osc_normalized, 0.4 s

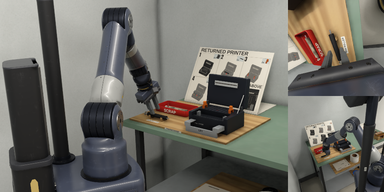R 396 466 62, 35 19 -91, -81 -42 -40, 27. Base. Camera -187 -1214 608, 29 92 -26, 95 -32 -5

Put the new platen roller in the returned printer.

[0.038, 0.033, -0.091, -0.001, 0.000, 0.014, 0.51, 0.000, 0.000, 0.000]
